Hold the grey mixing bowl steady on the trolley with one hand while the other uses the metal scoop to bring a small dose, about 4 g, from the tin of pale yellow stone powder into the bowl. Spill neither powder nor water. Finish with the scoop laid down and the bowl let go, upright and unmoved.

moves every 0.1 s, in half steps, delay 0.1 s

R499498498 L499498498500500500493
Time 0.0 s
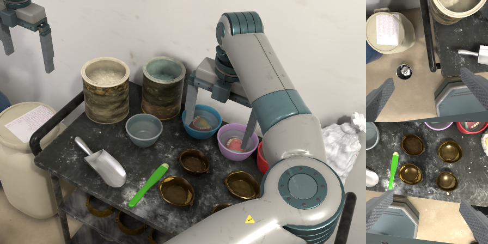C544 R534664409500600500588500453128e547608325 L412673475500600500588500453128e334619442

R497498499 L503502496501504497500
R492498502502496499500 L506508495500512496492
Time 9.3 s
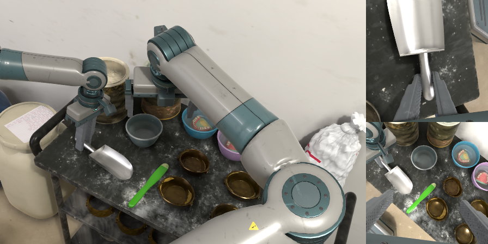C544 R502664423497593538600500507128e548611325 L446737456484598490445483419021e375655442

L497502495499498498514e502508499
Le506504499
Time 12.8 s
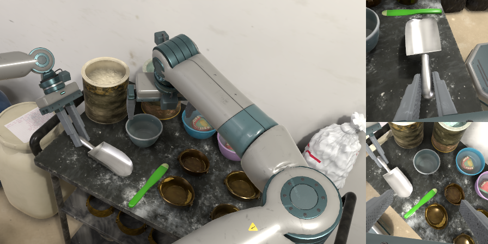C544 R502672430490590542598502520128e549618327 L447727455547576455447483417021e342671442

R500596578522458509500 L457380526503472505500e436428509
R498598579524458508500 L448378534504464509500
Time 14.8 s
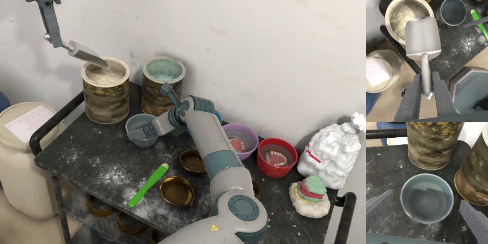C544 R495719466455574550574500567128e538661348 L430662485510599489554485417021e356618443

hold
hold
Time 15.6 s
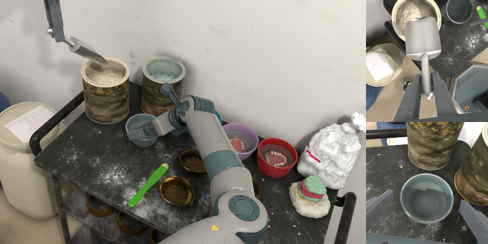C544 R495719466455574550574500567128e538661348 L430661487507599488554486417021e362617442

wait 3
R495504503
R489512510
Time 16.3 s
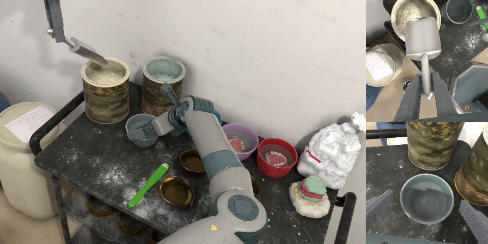C544 R494720466455574550574500567128e538661348 L430661487507599488554486417021e362617442

R478534524
R481528520
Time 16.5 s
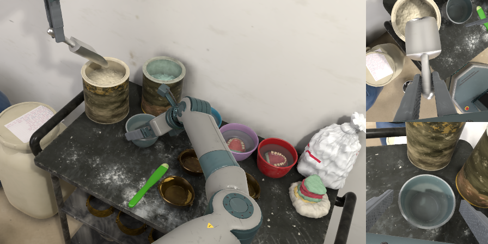C544 R493723468455574550574500567128e536663350 L430661487507599489554486417021e362617442

R487516511500500500500
R493508504500500500486 L501500497
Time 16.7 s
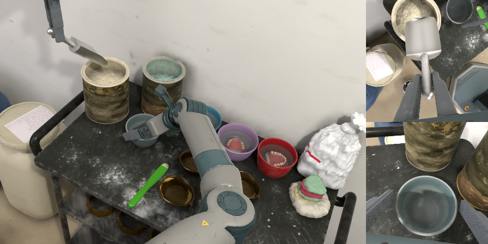C544 R491726470455574550575500567128e533665352 L430661487507599488554486417021e362617442

R497500499 L502512499500500504500
R499498498500500500491 L505528502497500508500
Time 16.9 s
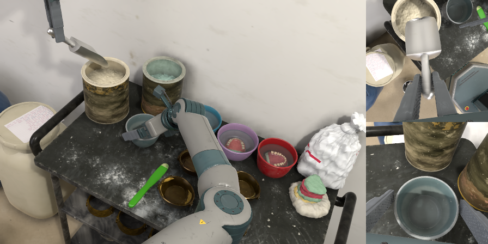C544 R490727471455574550574500567114e532666353 L430662487507599488554486417021e362617442

L511548504496500511500
L515562508495500512500
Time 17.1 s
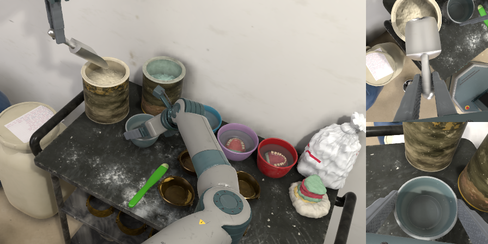C544 R490727471455574550574500567110e532666353 L431664487504599487555487417021e366619442

L520568508
R498498496500500500493 L520566508499500507500e558532496
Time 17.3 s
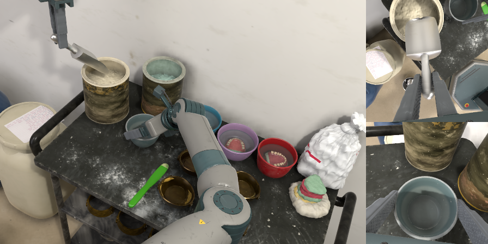C544 R490727471455574550574500567110e532666353 L432668488502599486555487417021e368620442

R498498496500500500504 L521558507e548526494
L522548509500500500500
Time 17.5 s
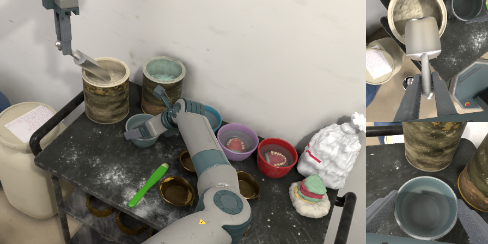C544 R490727471455574550574500567110e532666353 L434675489499599485555488417021e374623441

L524540508501500497500
L525532510502500495500
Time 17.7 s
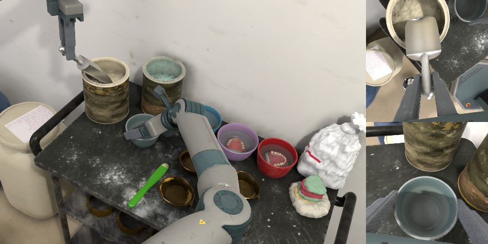C544 R490727471455574550574500567110e533666353 L435679490499599485555488417021e375624441

L525528510505500493500
L525526510505500491500
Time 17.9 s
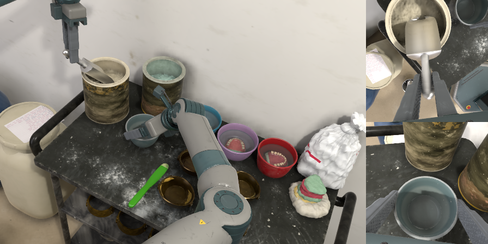C544 R490727471455574550574500567110e533666353 L438682491500599485555488417021e378627441

L522524509506500490500
L519518506507500488500
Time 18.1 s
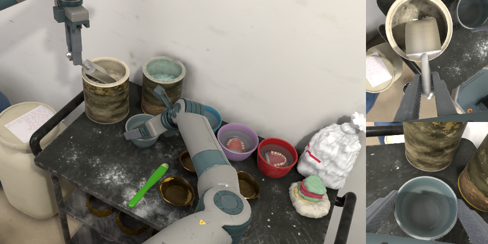C544 R490727471455574550574500567110e533666353 L440685492502599486555487417021e379628441

L510504502508500485500
L496490497509500482500
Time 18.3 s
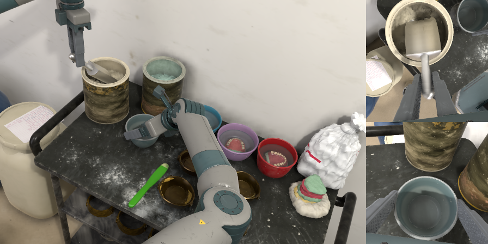C544 R490727471455574550574500567110e532666353 L441686493505599488554488417021e376629442

L482478491509500478500
L472468485511500477500
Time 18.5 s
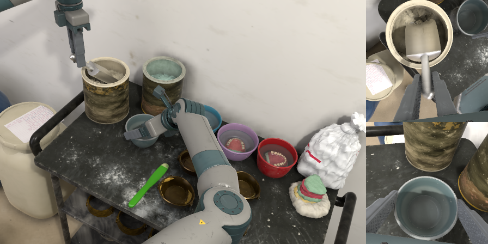C544 R490727471455574550574500567110e532666353 L441686493508599490554487417021e373629442

L461460479512500474500
L452456475512500474500
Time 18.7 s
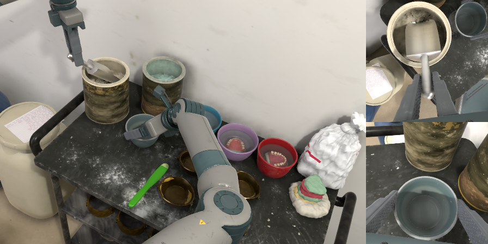C544 R490727471455574550574500567110e533666353 L439683492516599494553487416021e358629445

L445454469513500471500e360500501
L442456468511500472500
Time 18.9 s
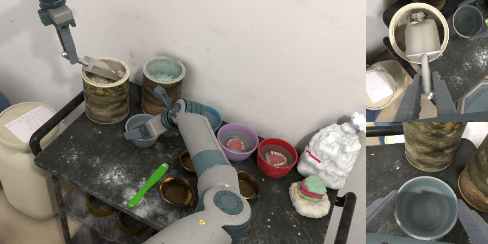C544 R490727471455574550574500567110e533666353 L436681490521598497552486416021e352629445

L446460471510500475500
L456468475508500480500
